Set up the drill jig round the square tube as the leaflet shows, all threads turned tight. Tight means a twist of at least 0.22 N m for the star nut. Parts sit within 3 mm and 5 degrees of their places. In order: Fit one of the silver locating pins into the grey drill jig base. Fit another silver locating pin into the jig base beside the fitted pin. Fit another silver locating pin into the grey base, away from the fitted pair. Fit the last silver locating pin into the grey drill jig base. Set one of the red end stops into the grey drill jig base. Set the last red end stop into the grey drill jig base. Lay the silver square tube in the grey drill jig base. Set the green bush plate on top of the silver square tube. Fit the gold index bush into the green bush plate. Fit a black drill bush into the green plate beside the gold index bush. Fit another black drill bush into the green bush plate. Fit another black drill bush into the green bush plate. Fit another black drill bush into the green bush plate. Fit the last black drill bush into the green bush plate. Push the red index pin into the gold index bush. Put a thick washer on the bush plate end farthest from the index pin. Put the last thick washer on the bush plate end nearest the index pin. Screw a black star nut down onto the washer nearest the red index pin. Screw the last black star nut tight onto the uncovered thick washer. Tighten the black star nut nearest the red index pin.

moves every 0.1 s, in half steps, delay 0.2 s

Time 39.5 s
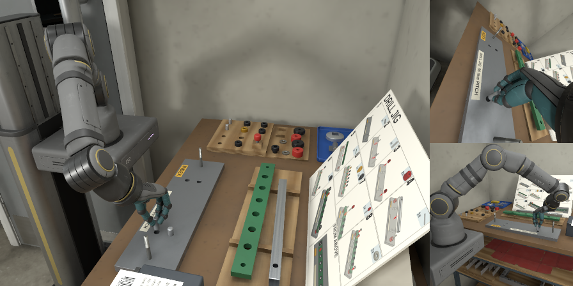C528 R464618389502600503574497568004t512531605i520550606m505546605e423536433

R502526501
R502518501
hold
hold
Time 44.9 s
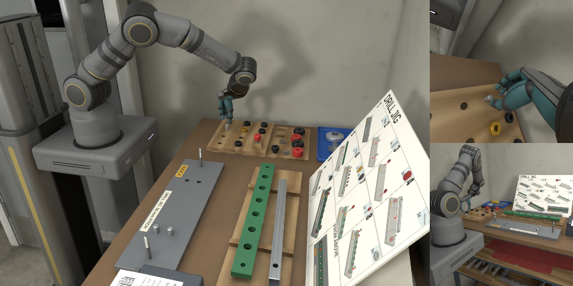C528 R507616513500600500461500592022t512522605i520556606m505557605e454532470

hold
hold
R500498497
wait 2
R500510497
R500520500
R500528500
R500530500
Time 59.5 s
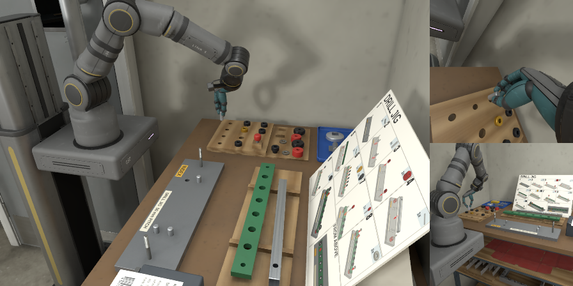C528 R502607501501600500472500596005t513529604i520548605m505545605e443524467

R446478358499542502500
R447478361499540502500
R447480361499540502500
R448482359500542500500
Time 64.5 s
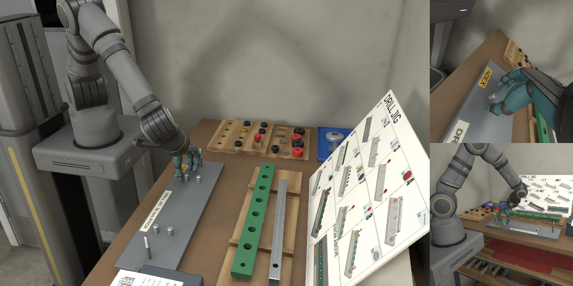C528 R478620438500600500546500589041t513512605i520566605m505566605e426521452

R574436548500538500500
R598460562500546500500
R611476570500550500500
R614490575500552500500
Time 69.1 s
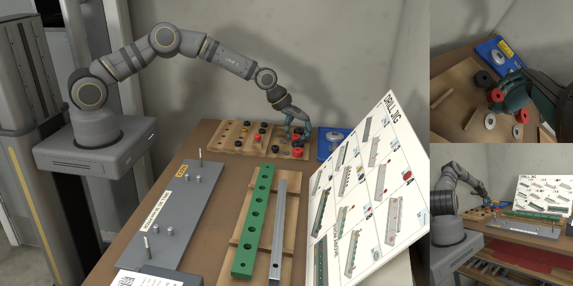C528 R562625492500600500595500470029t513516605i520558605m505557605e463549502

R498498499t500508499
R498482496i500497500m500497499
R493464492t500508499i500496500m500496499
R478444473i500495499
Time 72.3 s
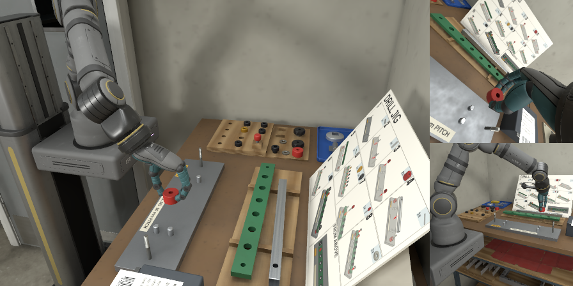C528 R474598383500600500595500470025t513518604i520556605m506556605e422518455

R459538452
R479542475
R491538488
hold
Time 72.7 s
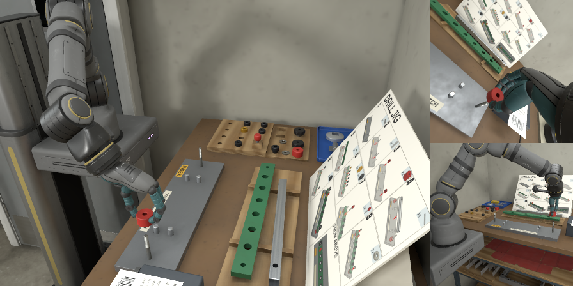C528 R464601372500600500596500470025t513518604i520556605m506556605e421523447

R501512498t502512498
hold
hold
hold
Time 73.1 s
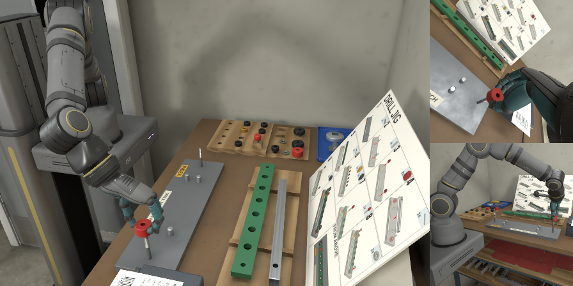C528 R464605371500600500595500470025t513518604i520556605m506556605e421524444

hold
hold
R502498501
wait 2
R502502501
R503506500
R503512500
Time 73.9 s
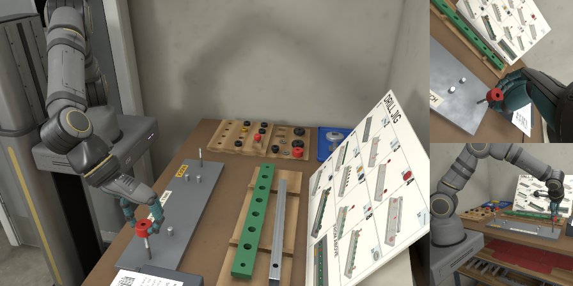C528 R464605371500600500595500470025t514518605i520556605m506555605e421524444

R503520500
R502530501
R500540500
R500552500
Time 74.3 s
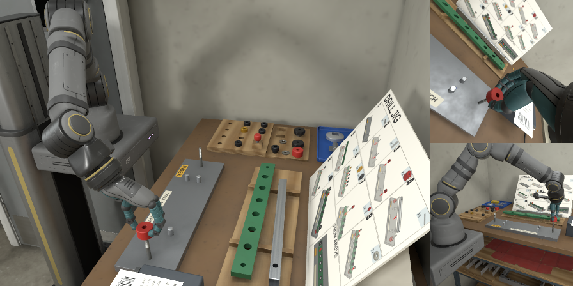C528 R464607371500600500595500470025t514518605i520556605m506555605e421525444

R500558500
R500558500
R502552501
R502540501t500513497
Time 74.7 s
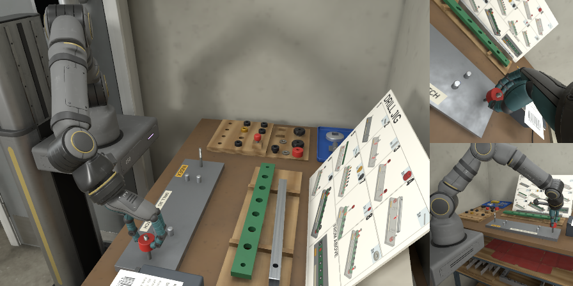C528 R464615371500600500595500470025t514518605i520556605m506555605e421527441

R502528501
R502516501
R500508500
hold
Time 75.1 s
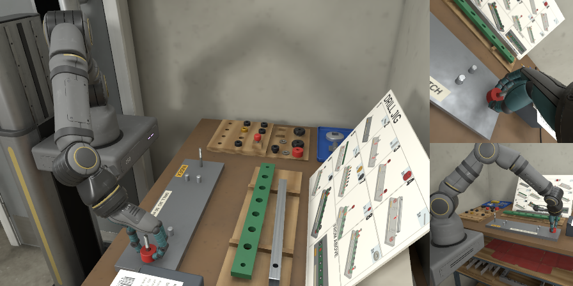C528 R464622371500600500595500470025t513518605i520556605m506555605e422530438

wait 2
Rt500506499i499497499m500497499
R502500501t500499500i500499500m500499500
Ri500501500m500501500
Rt500499500i500502500m500502500
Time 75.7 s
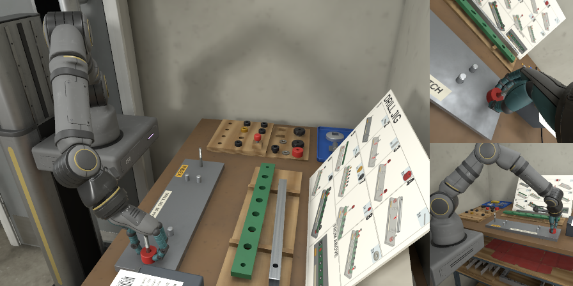C528 R464622371500600500595500470026t513518605i520556605m506556605e422530438

Rt500499500i500503500m500503500
Rt500498500i500503500m500503500
Rt500494500i500507500m500508500
Rt500495500
Rt500498500i500505500
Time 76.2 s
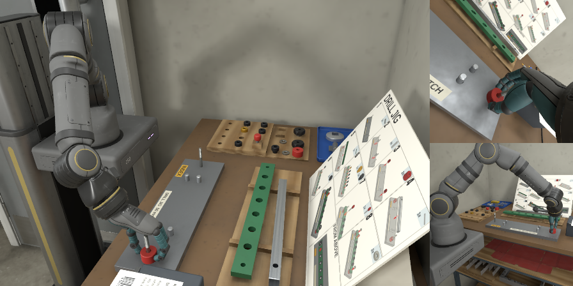C528 R464622371500600500595500470031t513515605i520559605m506559605e422530438

Rt500501500
R500490500
R500474500
R510454510500498500500
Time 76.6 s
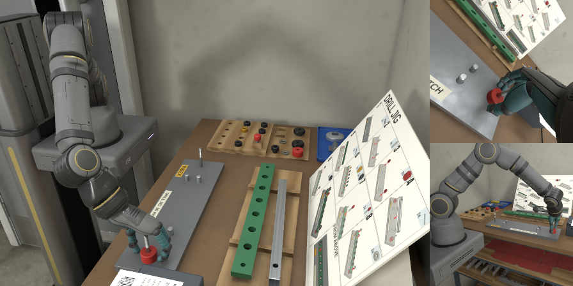C528 R464622371500600500595500470041t513512605i520565605m506566605e422530438

R527440527500494500500
R550438552500490500500
R573448575500488500500
R589464593500486500500
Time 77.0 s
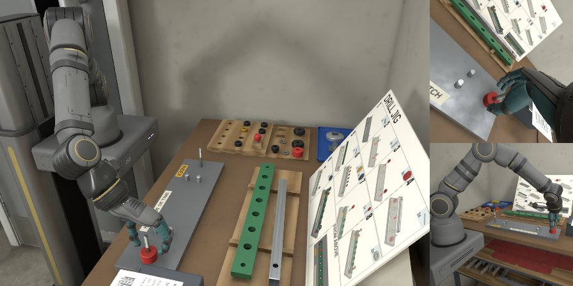C528 R465617372500600500596500471041t513512605i520566605m506566605e422528440

R599480604500484500500
R603490609502484501500
R604496610502484501500
R604498610501484498500
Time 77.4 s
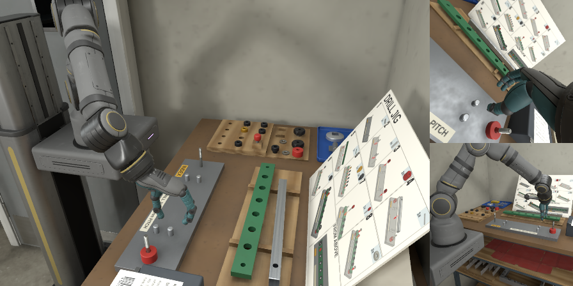C528 R478610385500600499598500478041t513512605i520566605m506566605e424522449

R604498610501484498500
R604500610500484500500
R604500610500484500500
R604500610500484500500
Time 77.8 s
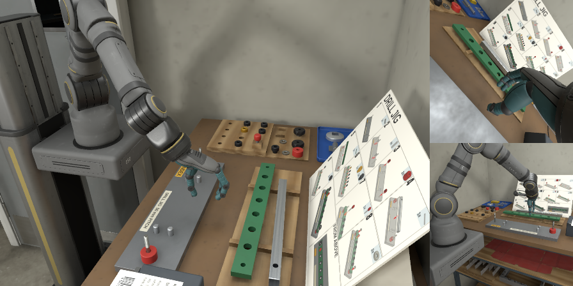C528 R494610402500600500599500486041t513512605i520566605m506566605e427520455

R604498610500484500500
R604498610500484500500
R604500610501484498500
R604500610501484498500
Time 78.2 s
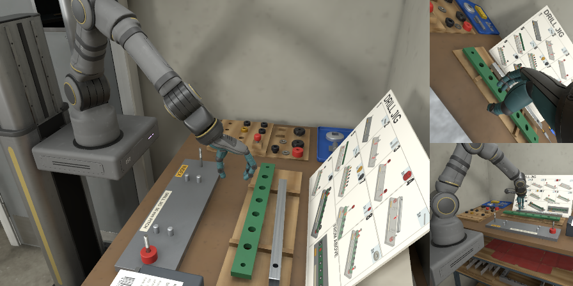C528 R510610419500600500600500495041t513513605i520566605m506566605e433520459

R604500610501484498500
R604500610500484500500
R604500610500484500500
R604500610500484500500
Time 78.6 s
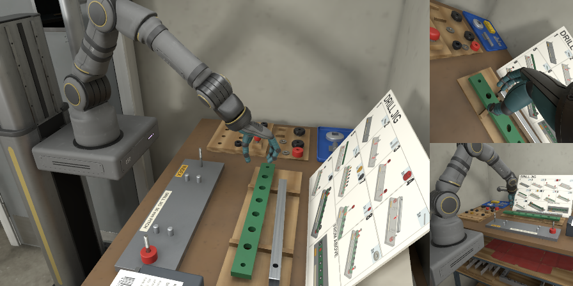C528 R526610437500600500600500504041t513513605i520566605m506566605e440523463

R603502612501484498500
R601506608500484497500
R596510604500484497500
R580522586498486499500
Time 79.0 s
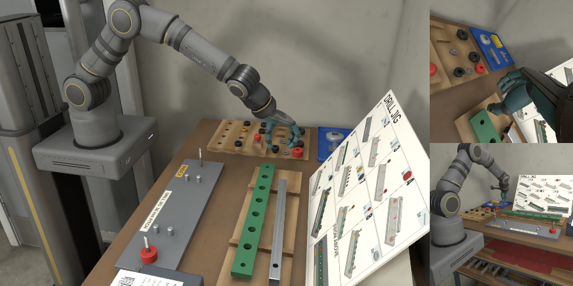C528 R543610454499600500599501512041t513513605i520566605m506566605e450529468

R557538563500490500500
R534546537e533544516
R516544518501496498500e522532507
R506532505
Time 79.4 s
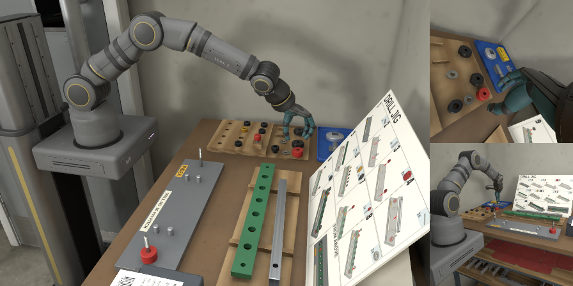C528 R556613468499600500598501520041t513513605i520566605m506566605e459538473

hold
R500508497
hold
hold
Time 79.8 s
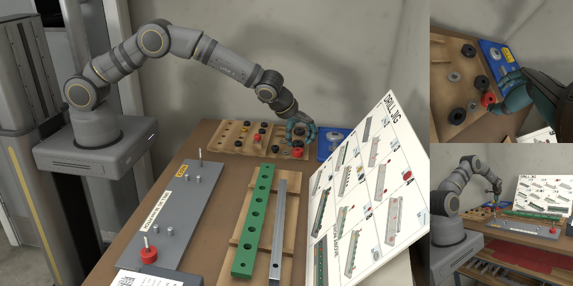C528 R558619471500600500598500522041t513513605i520566605m506566605e462542474

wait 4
R498498499
hold
hold
R498510499
R498520499
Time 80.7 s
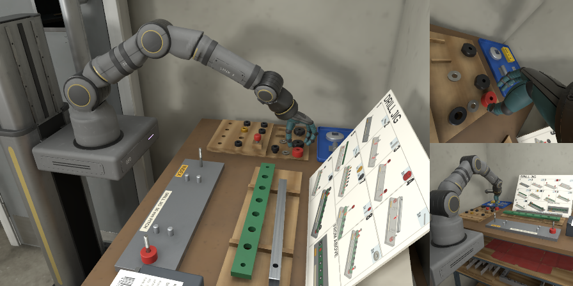C528 R558619471500600500598500522041t513513605i520566605m506566605e462542474

R498528499
R500530500
R500526500
R501520498
